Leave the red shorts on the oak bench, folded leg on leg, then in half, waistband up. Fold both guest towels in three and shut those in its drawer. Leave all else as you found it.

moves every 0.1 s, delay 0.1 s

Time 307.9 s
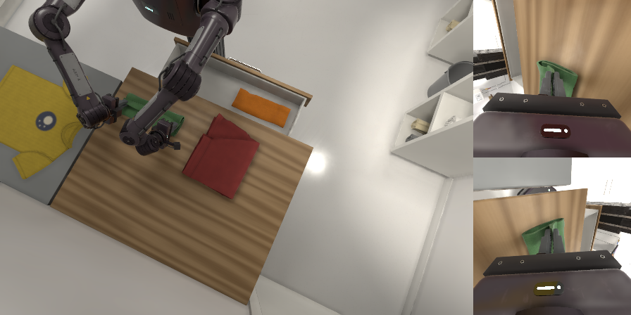C579 R378783365528576559532435569004e358684388 L433783340528576559468566431004e460683342

hold
R500497501500500500510 L500497500500500500510
R499495500500500500526 L500495499500500500526
R499493499 L500493499
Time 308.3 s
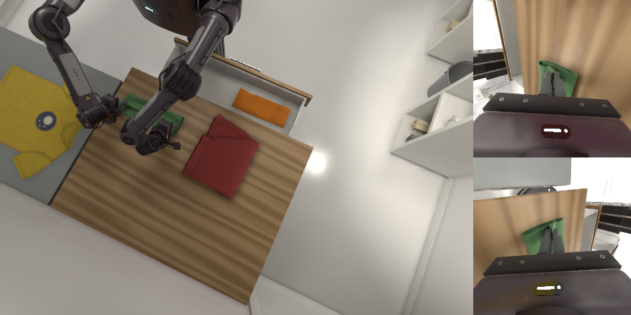C579 R378783365528576559532435569004e358684388 L433783339528576559468565431004e460683342

R499493499500500500527e509495497 L500493499
R499493499499500501500 L499493498499500501500
R499493498498500501505 L499492498497500501516
R498489495495500502500 L498489495495500502500
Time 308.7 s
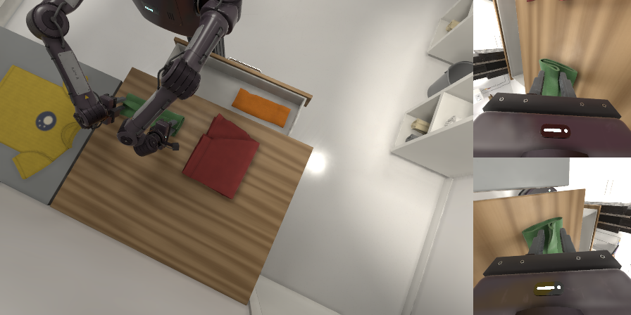C579 R377779363527577558532436570034e358680388 L432779337527577558467564430033e460680342

R496485493493500503503 L497486492493500503503
R495483491492500504500 L496483490491500504500
R496483491491500504500 L496483491491500504500
R497485492493501503500 L497485492493500503500
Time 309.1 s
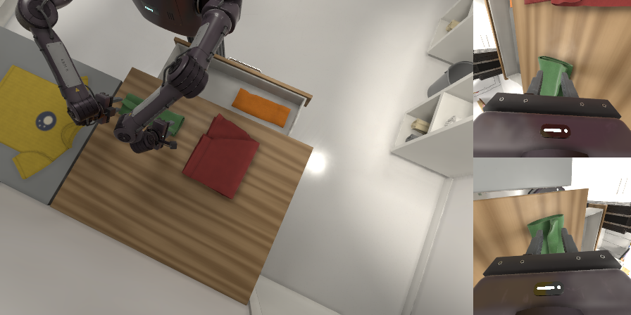C579 R375773359522585548535447577037e352673392 L430773333523585548464553423036e468673340

R497489494495500502500 L497489494495500503500
R498494497497500502500 L498494497
hold
hold
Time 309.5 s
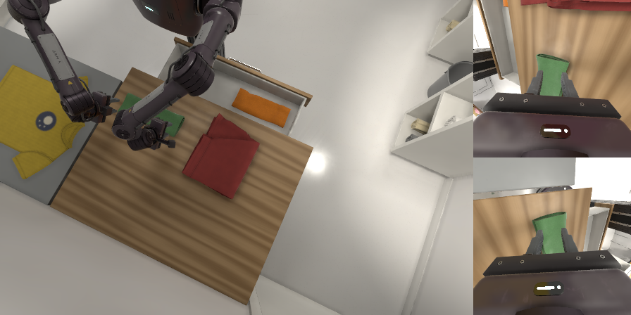C579 R374770357520588544537452579037e351671393 L429770331520588544463548421036e470670340

hold
R501500503498497499503 L501499503499502502503
R502500504496494499500 L501499504498505504500
R503499504494492499500 L501499505497508505500
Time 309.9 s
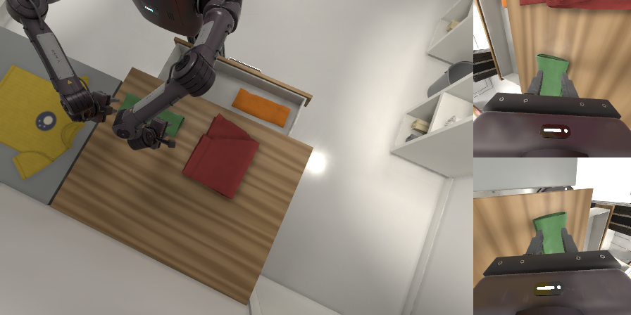C579 R374770357519589542533454582037e349670395 L429770331519589542459546422036e472669339

R503499503492489498504 L501499505496511507504
R503498503491488498500 L501499505496512508500
R504499504492488498500 L501499505496512508500
R503500504492488498500 L500499505496512507500
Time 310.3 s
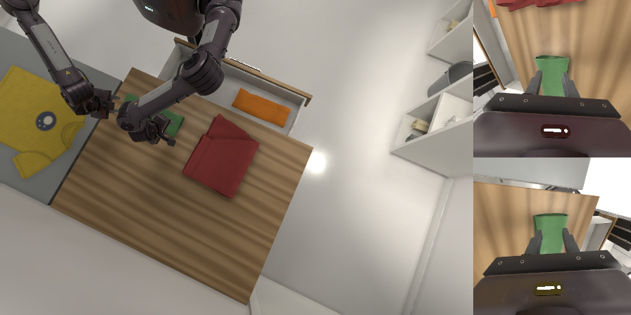C579 R375770358516592535519463591041e346667398 L430770333516592535443538427040e477667339

R503499503492488498500 L500499505496512507500
R503499503492488498500 L500500505496512507500
R504499503492488499503 L500500505496512506504e510502498
R504499503493488499500 L500499505496512506500
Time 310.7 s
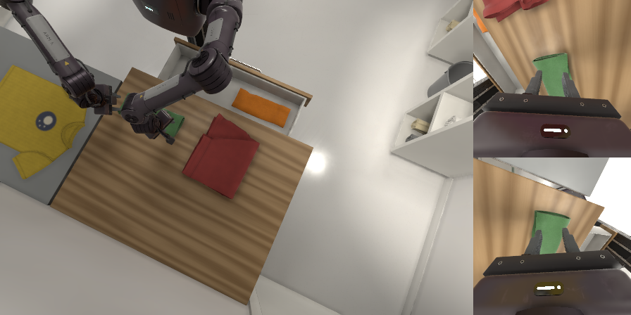C579 R376770359513596526501474596041e342665402 L429770335512596526427527437040e483664339

R503500503494488499504 L501500505496513506500
R502500503494488500500 L500500504496513505500
R503500503493487500500 L500500505496512505500
R503500503494487500500 L500499505496512504500
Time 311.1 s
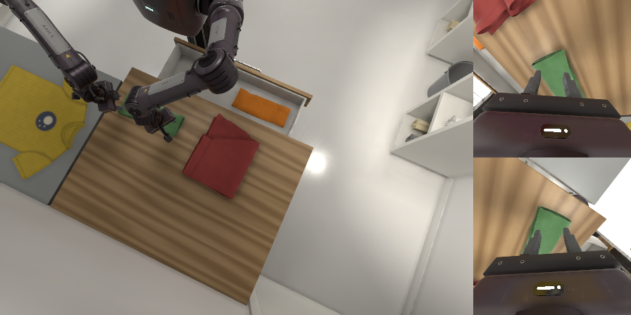C579 R378770360509598518482483597045e341662404 L429770336509598519414517452044e487664339

R503499503495487501503e498500502 L501499504496513504503
R503499503495487501500 L500500504496514504500
R503501503495486501500 L500500505496514503500e504505498
R503501503495484501500 L500500505495515503500e503505498
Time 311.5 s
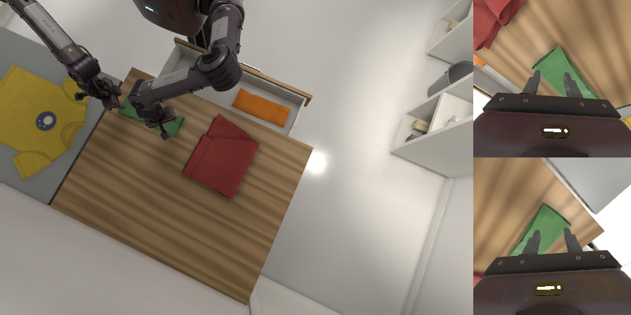C579 R379770361504599511460492591048e340661406 L429770338505599510404508472047e490663339

R503501503495483502500 L501502505495516503500e500500500
R503502503494483502500e497504500 L501502504495517502500e498496502
R503503503494483502503 L500502504495518502504e496495502
R502503504495483502500 L499503505495518503500
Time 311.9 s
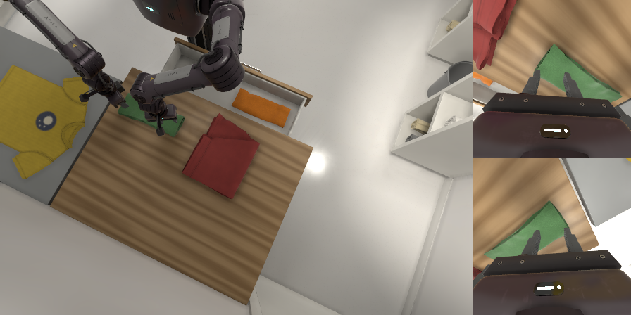C579 R380771362500600504440497580048e339660406 L429771339503600503400504494047e490662339

R502503503495483502505 L500504505495517503505
R503504502495483502500 L501505504495516502500
R503505502495484503500 L500505504495515502506
R503506502495486503500 L500505504495514502500e501505498
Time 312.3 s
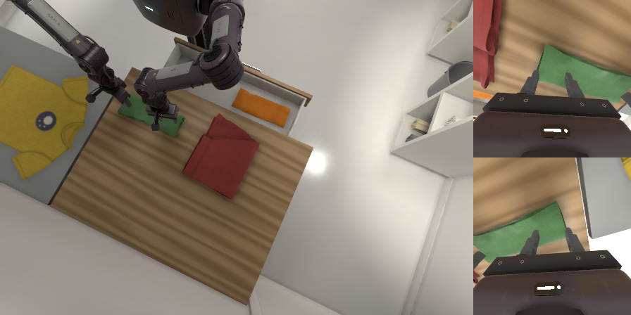C579 R381773362497600496421500562053e339660407 L429773341499600495402500520053e490660340

R503506502496488502500 L500506504495513502500e504512496
R503507502496490502500 L500507503496511502500e505515495
R502507502495491503500e496510498 L499507503496509502500e504516495
R502508501495494502500e494515498 L500508503495506502500e501514496
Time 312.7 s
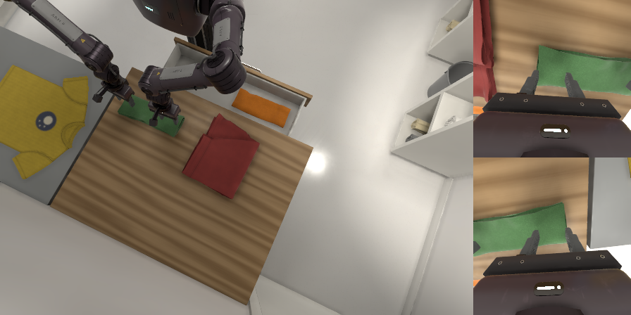C579 R382776363494599489411500547053e340660406 L429776342495599488408500538053e492664339

R502510501496497502500e495516497 L499510503496503502500e498511497
R501515501497499502500e496520495 L499515502497501501500e499516495
R501519501497500501500e495524495 L500519501497500501500e498523495
R501518501498500501500e497520496 L500518500497500501500e499520495
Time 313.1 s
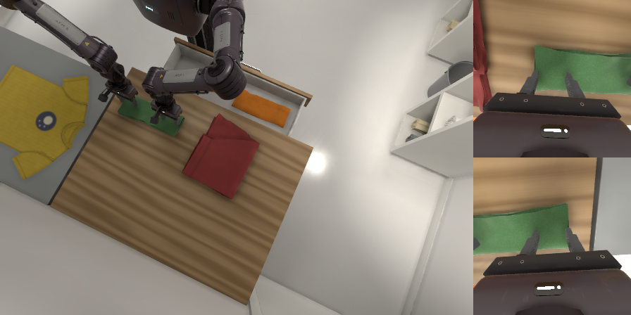C579 R383782363492598483409500543053e338667405 L428782343492598483409500542053e492670337

R501514501 L500514501498500501500e496511498
R500507501499500500500 L500507502e498505499
R500502501499500500500
hold
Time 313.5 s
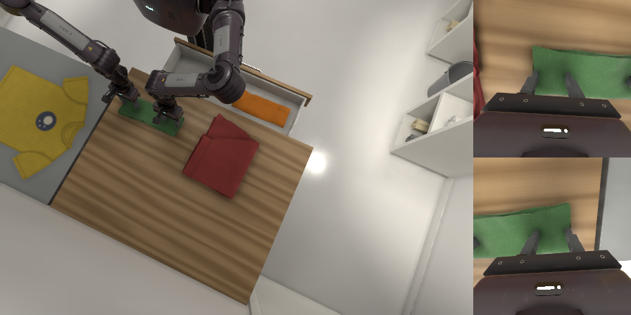C579 R383786363491598481409500542053e337672403 L428786343491598480409500542053e491675336

hold
R500502501500500500496 L500502501501500500496
hold
L501503501500500500500
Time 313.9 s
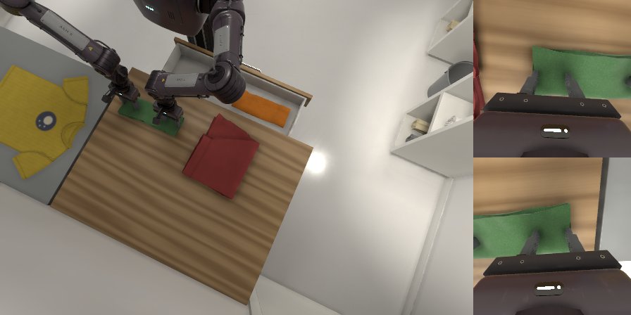C579 R383786363491598481409500542053e337673403 L428786343491598481409500542053e491676336

hold
L501503501500500500497
hold
R500503501501500500495 L502502501500500499497
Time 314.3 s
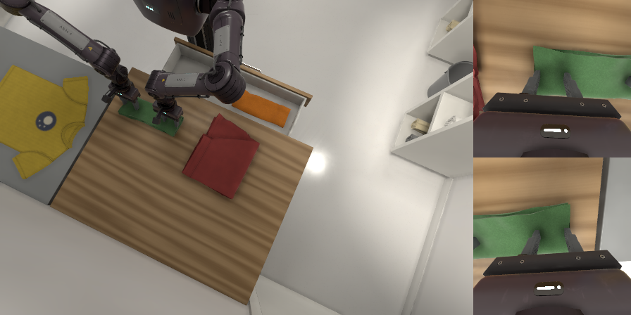C579 R383786363491598480409500542049e337673403 L428786343490598481409500542047e491676336

L501502501
R501502501500500500494 L500503501501500500494
R502502500 L499503502
R502503500501500500495 L499503502500499500494
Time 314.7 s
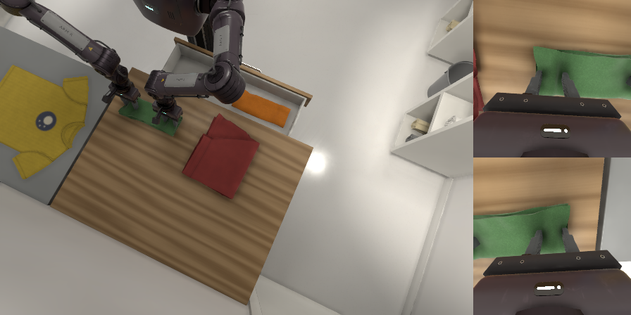C579 R383786363491598480409500542040e337673403 L427786343490598481410499543040e491676336

R502502500 L499503502
R502502501500500500494 L499502502500500499494
R503503500 L498502502
R502503501500501501494 L498503502500500500495
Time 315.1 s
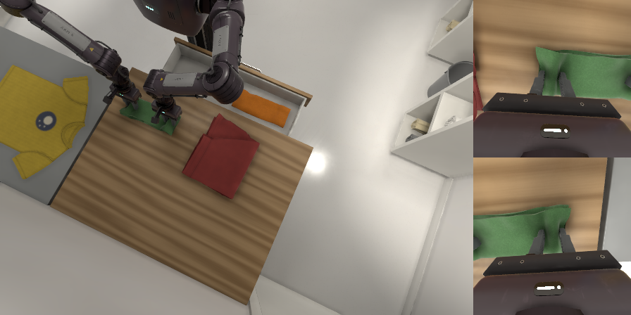C579 R385786362492598481409500542030e338673403 L427786343491598481409500542029e490676336

R502502500 L498503502
R502503500501500500494 L499503502501500500494
R502503500 L498503502
R502502501500500500494 L497503502500500500493
